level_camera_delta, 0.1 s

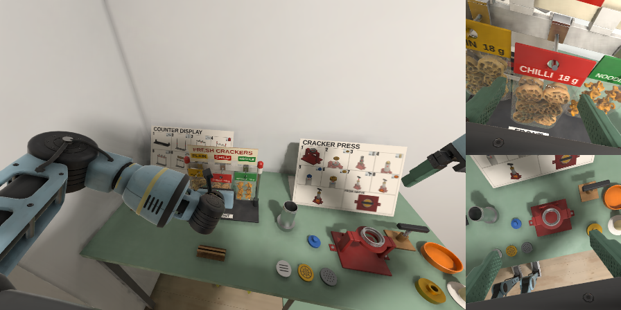R 423 243 236, 6 95 30, 99 -1 -17, 110. L -46 458 424, 9 50 86, 100 0 -10, 90. Base. Camera 637, 0 59 81, 100 0 0

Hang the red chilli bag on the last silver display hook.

R500500500 L499486486 B500500500
